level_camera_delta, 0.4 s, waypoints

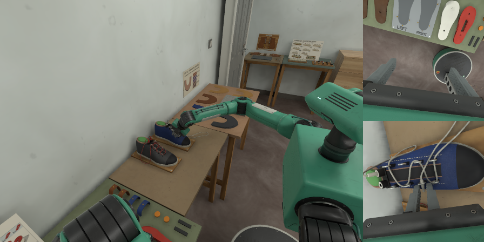R -57 728 967, -40 83 40, 75 54 -38, 13. L -103 450 117, 0 100 0, 40 0 91, 110. Base. Camera 817, -1 54 84, 100 2 0

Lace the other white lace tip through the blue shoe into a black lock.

R500500500500500500487 L500500500500500500500 B500500500
